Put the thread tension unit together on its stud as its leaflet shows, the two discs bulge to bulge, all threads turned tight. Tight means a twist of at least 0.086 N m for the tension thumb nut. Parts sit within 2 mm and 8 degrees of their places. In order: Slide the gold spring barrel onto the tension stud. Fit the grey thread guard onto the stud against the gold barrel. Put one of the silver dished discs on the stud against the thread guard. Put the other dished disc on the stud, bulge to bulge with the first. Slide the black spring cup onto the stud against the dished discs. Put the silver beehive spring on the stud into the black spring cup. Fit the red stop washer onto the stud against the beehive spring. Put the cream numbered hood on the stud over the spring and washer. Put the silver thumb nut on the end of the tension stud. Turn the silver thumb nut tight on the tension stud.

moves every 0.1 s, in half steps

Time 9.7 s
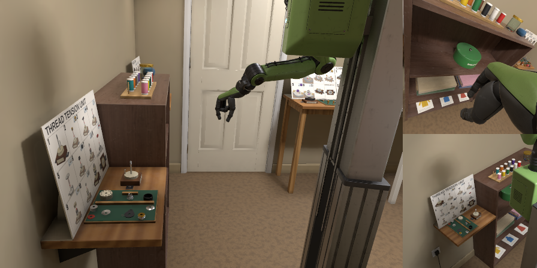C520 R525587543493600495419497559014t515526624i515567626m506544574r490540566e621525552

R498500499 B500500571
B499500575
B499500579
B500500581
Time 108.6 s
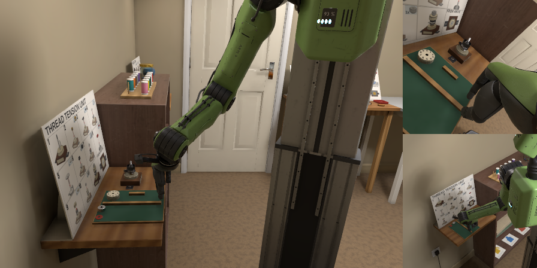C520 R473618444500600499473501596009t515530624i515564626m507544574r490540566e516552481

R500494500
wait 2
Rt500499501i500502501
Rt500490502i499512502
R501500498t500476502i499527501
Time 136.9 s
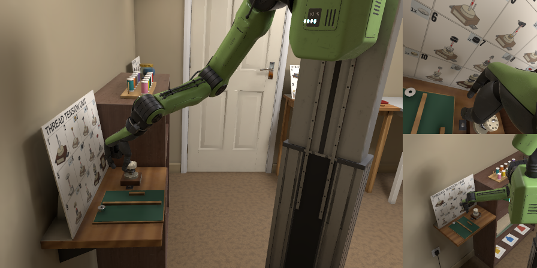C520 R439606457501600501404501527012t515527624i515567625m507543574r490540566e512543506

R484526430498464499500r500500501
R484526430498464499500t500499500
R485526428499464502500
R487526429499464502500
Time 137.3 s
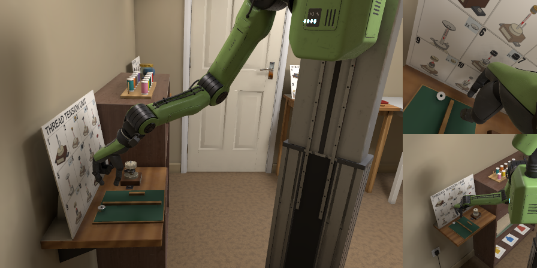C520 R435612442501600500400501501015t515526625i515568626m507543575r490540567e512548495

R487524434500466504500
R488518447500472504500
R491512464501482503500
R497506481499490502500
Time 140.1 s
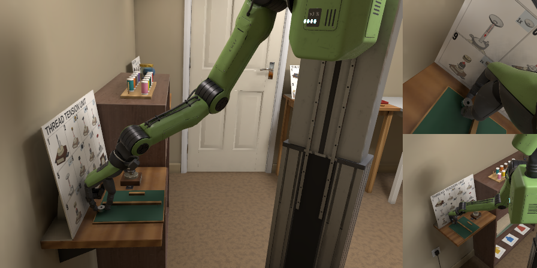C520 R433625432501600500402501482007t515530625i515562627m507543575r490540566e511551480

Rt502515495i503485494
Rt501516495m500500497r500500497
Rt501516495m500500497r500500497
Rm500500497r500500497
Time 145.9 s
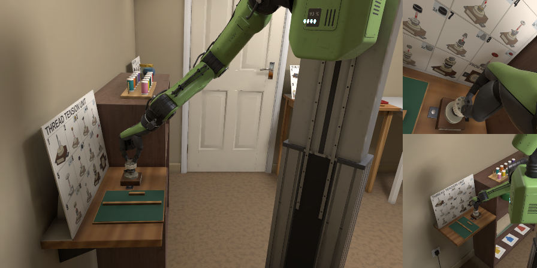C520 R444608480495600502406495533006t516533624i516562626m507545562r490543556e514531524

R499498497499570497500
R499498497499570497500
R499498497500570500500
R499498497500570500500
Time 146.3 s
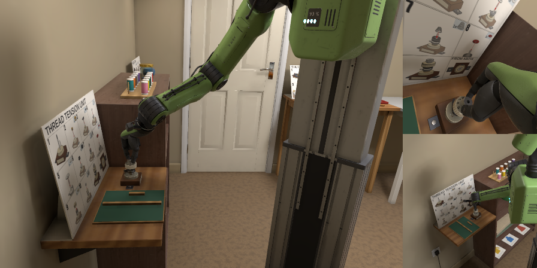C520 R444608480498600503434496575006t516532624i516562626m507545562r490543556e512540511

R499498497502570501500
R500498496504568502500
R500498496504556502500
R500498496503540503500t501512497i502483494
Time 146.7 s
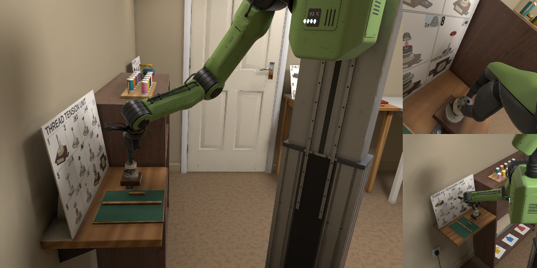C520 R444608480499600506475494597006t516533624i516563626m507545562r490543556e507545498

R501498498501522503500
hold
R501498498500502500500
hold
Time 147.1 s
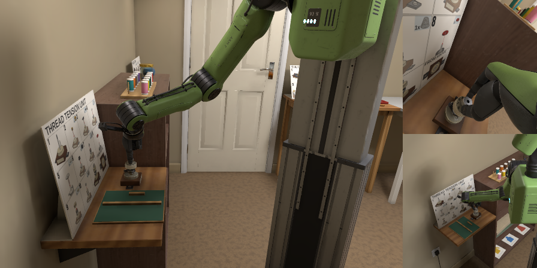C520 R444608480498600507485493599006t516533624i516562626m507545562r490543556e506545495

Rt501509497i502487496
Rt500503499i500495499
Rt500499500i500501500
Rt500498500i500502500
Rt500496500i500502499
R500500500t500495500i500503499
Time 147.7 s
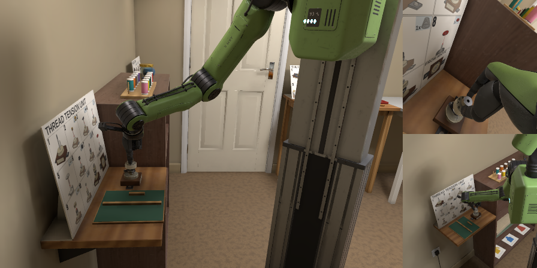C520 R444608479498600507485493599010t516531624i515566626m507545562r490543556e506545495

Rt500494500i500506499m500499505r500498504
Rt499495500m500499506r500497506
Ri500502500m500500506r500497507
Rm499500506r500499506
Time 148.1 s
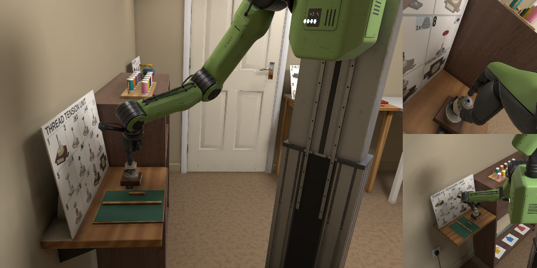C520 R444608479498600507485493599018t516524624i515571625m507544568r490540562e506545495

R500500500500498500500m499500506
R500500500498486499500m500500502
R499500502496472498500m500500502
R501498503497456497500r500500501
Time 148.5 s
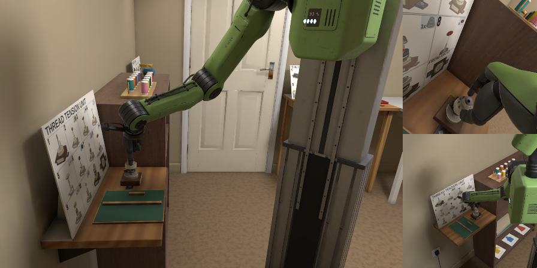C520 R444608479498600505475494597018t515524624i515571626m506544573r490540565e507545498

R501500503497444497500
R499500502496436498500m500500501
R500500500498438499500
R501500498500450500500
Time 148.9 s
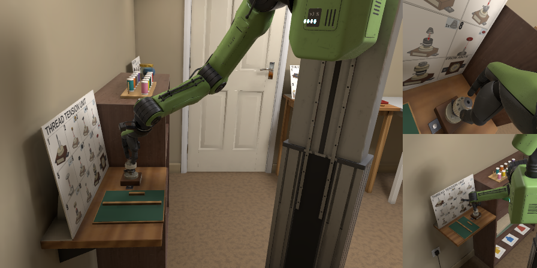C520 R444608480498600503436496577018t515524624i515571626m506543574r490540566e512541510

R501500498500464500500
R501502498500480500500
hold
R500500500
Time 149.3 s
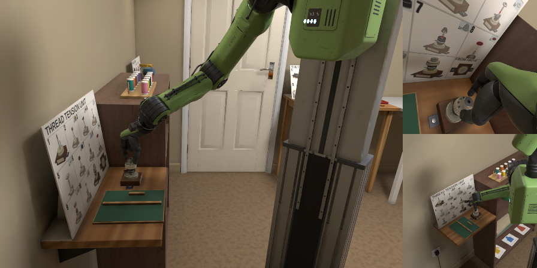C520 R444608480498600503424496565018t515524624i515571626m506543574r490540566e513539515

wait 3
R502500501
hold
hold
R500498500
hold
hold
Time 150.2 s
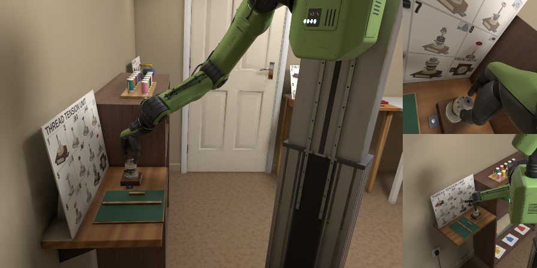C520 R444608480497600503424496565018t515524624i515571626m506543574r490540566e513538515

R507502494498500499500
R513504490
R519504495498498499500
R523502503
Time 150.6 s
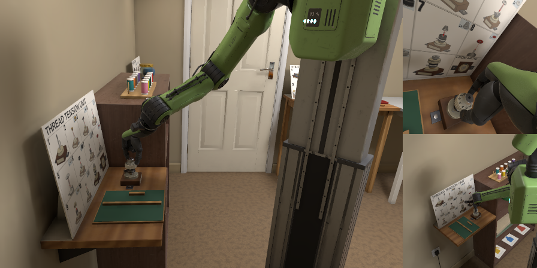C520 R446608479498600502424498565019t515524624i515573626m506543574r490540566e514539515

R525500502499500497500i500497499
R527500494i500495499
R522500483497500497500i500494499
R515498476497500497500i500493499
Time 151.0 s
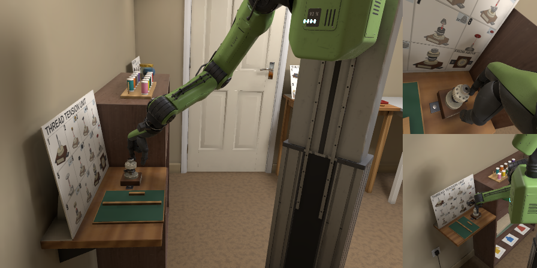C520 R451609479500600501424499565019t515524624i515573625m506543574r490540566e516539517

R504498471
R494498473497498497500i501494499
R483500478498498499500i501497500
R477502484
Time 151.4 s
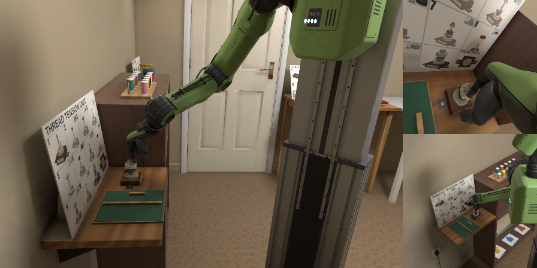C520 R450608474501600499424501564015t515524624i515565624m506543574r490540566e516541513

R476502494i500502501
R478500506502500501500i500503501
R480500516503500503500i499504501
R486500522503502503500i499506501
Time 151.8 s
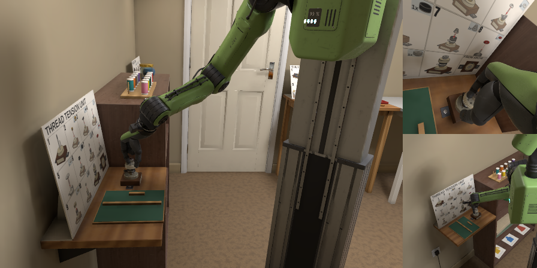C520 R446608474500600500423500564015t515524624i516565625m506543574r490540566e514541511

R495502526503502503500i499506500
R507502529i498507500
R518502529i498506500
R526500520i498501500
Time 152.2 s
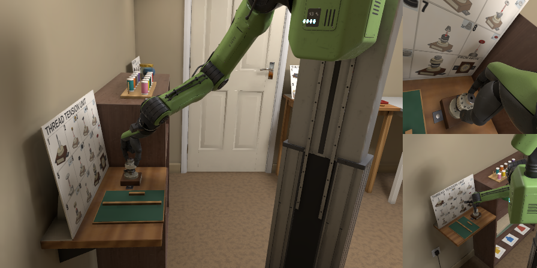C520 R446609479498600502424498565020t515524624i515574625m506543574r490540566e514539515

R528498505
R525498491499500497500i500498500
R519500482i501497500
R511500479497500497500i501496500
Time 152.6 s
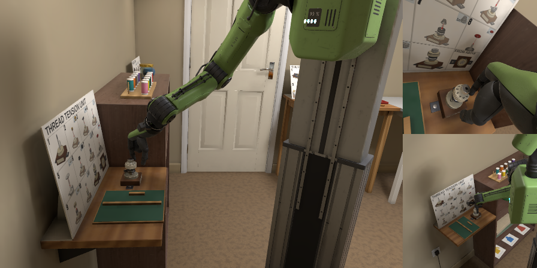C520 R451608479499600501424499565020t515524624i514574625m506543574r490540566e516539517

R505498474i501495500
R495498472496498498500
R484500476i502496500
R476500481i501498500
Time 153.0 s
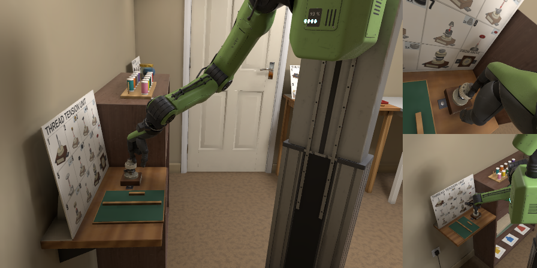C520 R451608474501600499424502565017t515524624i515568625m506543574r490540566e516541513

R475502494i500501500
R475502507502500501500
R480500516503500503500i500503500
R486500522503500503500i499505500
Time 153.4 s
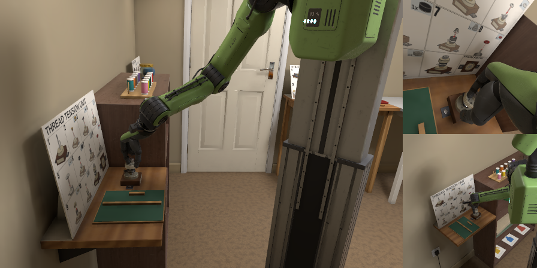C520 R446608474500600500424500564016t515524624i516566625m506543574r490540566e514541511

R495500526503500503500i499506501
R507502529504502502500i498506501
R519502528
R525500517i498500500
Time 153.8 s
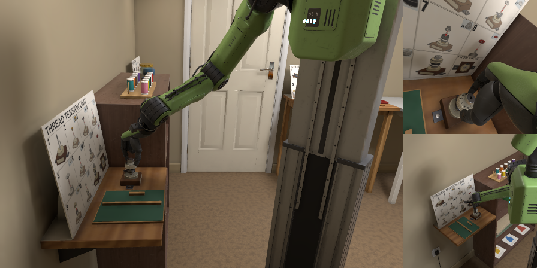C520 R446609479499600502424498565020t515524624i515574626m506543574r490540566e514539515

R526498505498500499500i499498500
R525498493i500497500
R520498484497500497500i500496499
R514500478
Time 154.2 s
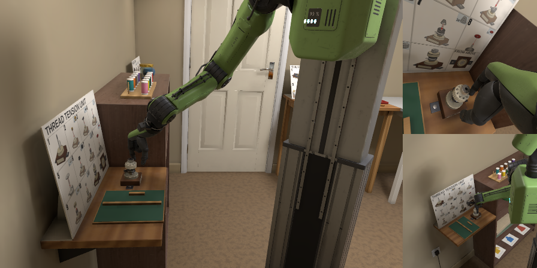C520 R451608478500600501424499565020t515524624i514573626m506543574r490540566e516539517

R503500473497498497500i501495499
R496500474
R484498476
R477500484
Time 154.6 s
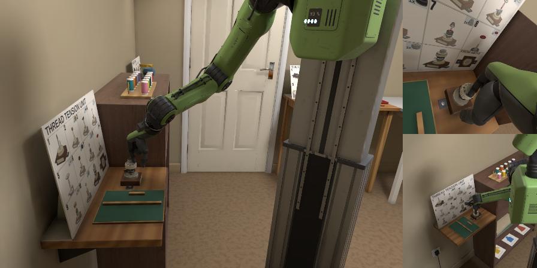C520 R451608473501600499424502564017t515524624i515568625m506543574r490540566e516541513

R476502496i500501501
R476502505501500503500i500502501
R480502516i500503501
R486502522503502503500
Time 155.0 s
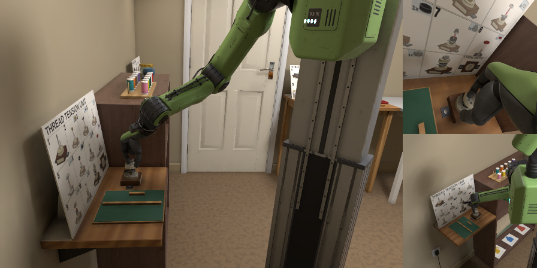C520 R446608473500600500423500564016t515524624i516566625m506543574r490540566e514541511

R495502526i499506501
R505502528504500502500
R518502529i498506500
R526500520
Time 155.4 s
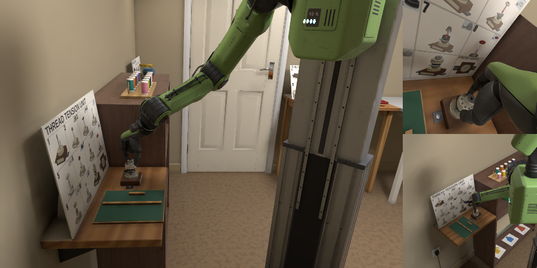C520 R446609478499600502423498564020t515524624i515574626m506543574r490540566e514539515

R528498505
R525498493498500499500i499498500
R520500483497500497500i500497500
R514500478i500496500
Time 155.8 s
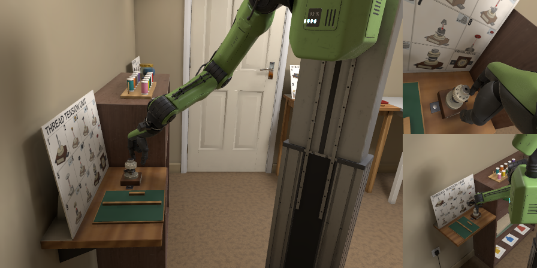C520 R451609478500600501424499565020t515524624i514574626m506543574r490540566e516539517

R505498474497500497500i501495499
R496498474i501496499
R482500475i501495499
R476500481i501498500
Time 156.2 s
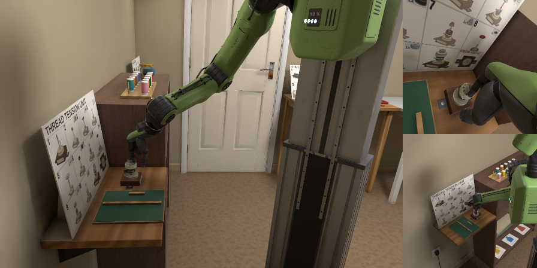C520 R451608474501600499424502565016t515524624i515567624m506543574r490540566e516541513

R475502494i500501501
R475502507501500503500i500502501
R480500516503500503500i500503501
R489500521503500503500
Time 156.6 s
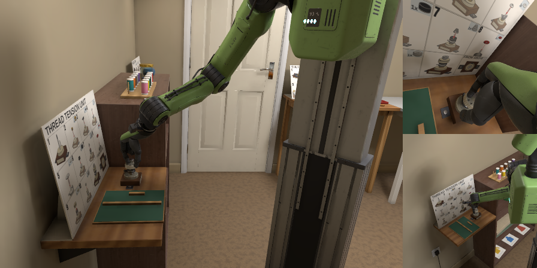C520 R445608474500600500424500564016t515524624i516567625m506543574r490540566e514541511

R496500524503500503500i499504500
R503502528i498505500
R503500529504502502500
R499496523503500503500i498501500
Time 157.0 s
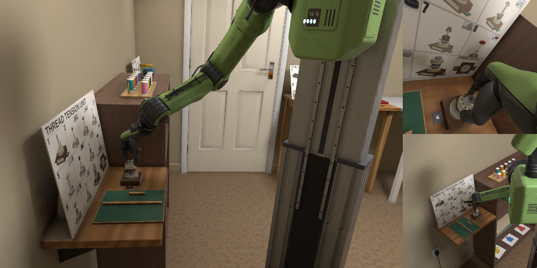C520 R445609479498600502424497565019t515524624i515572625m506543574r490540566e513539514

R495494511i499499500
Ri500498500
hold
Ri501498500
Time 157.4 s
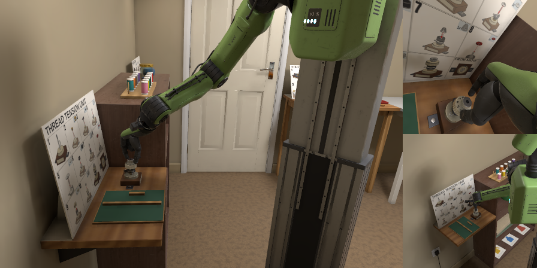C520 R444608480497600503423496564018t515524624i515571625m506543574r490540566e513538516

R501500498
R505502493499502497500
R512504488
R518504494
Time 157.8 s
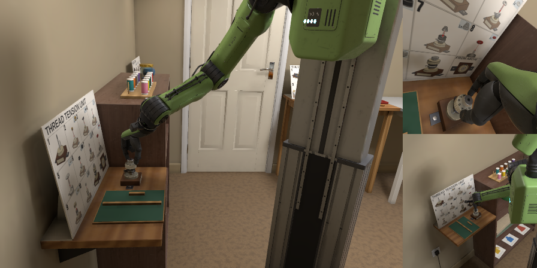C520 R445608479498600502424497565018t515524624i515571626m506543574r490540566e513539514

R523502503498500499500
R527500503
R527498494499500497500i500495499
R522498483497500497500i500494499
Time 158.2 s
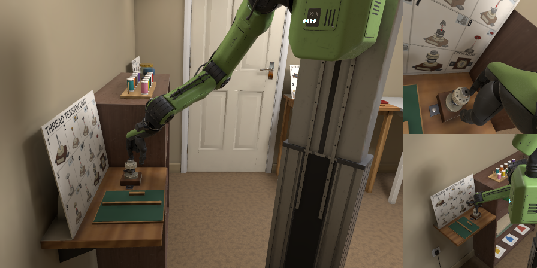C520 R450608479499600501424499565020t515524624i515574626m506543574r490540566e516539517

R515500476i501493499
R505500472497498497500i501493499
R493498471
R483500478
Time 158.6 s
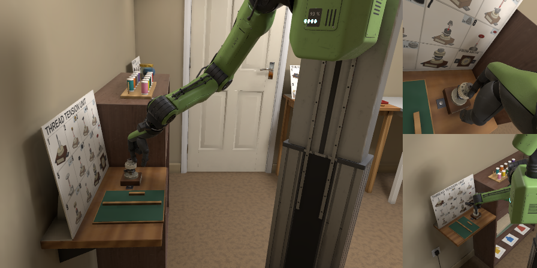C520 R451608474501600499424501565016t515524624i515567625m506543574r490540566e516541514

R480502485i500501500
R478502495i500503501
R476500505501500503500i500503501
R480500516503500503500i499504501
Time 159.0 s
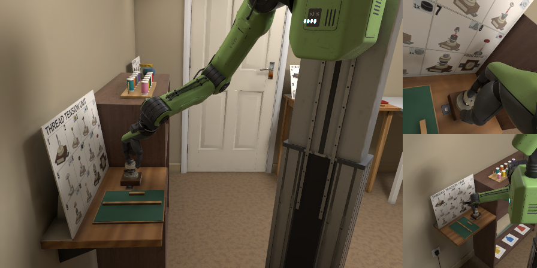C520 R447608473501600499424501564016t515524624i516567625m506543574r490540566e514542511

R486500522503502503500
R498502525503502503500i499505500
R508502527
R518500525502500501500i499504500
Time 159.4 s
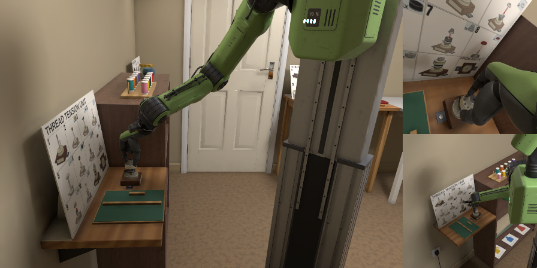C520 R445609477499600501424498565019t515524624i516572625m506543574r490540566e513540513

R524500519i499500500
R528498505i499498500
R525498493499500497500i499496500
R520500483497500497500i500495500
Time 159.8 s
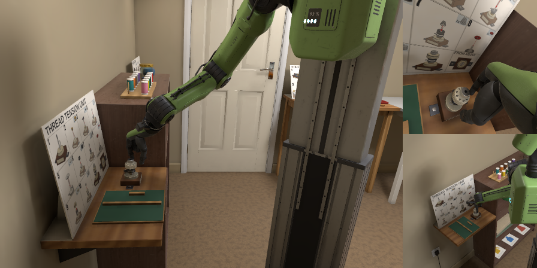C520 R449608479499600501424498565020t515524624i514575626m506543574r490540566e516538517

R514500478497500497500
R505498474497500497500i501493499
R493498471i501493499
R482500475498498499500
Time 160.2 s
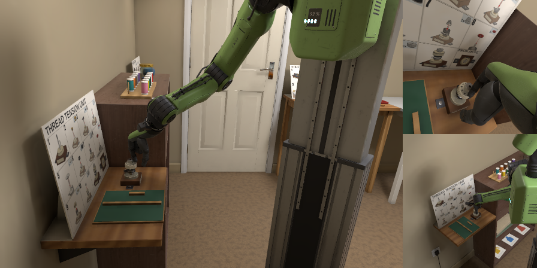C520 R452608475501600499424501565017t515524624i515568625m506543574r490540566e516541514

R477502484
R476502494i500502500
R478500506501500503500
R480500516503500503500i500503500
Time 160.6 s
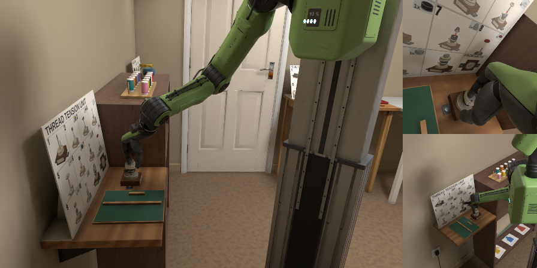C520 R446608473501600499424501565016t515524624i515567625m506543574r490540566e514542511

R486500522i500504501
R496502524503502503500
R503502528i499506501
R503498529504500502500i498504501
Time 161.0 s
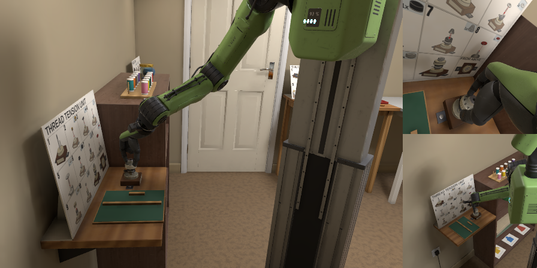C520 R444609477499600501424498565018t515524624i516571626m506543574r490540566e513540513

R497496523503500503500
R494494508501500503500i499499500
Ri500498499
R498500499
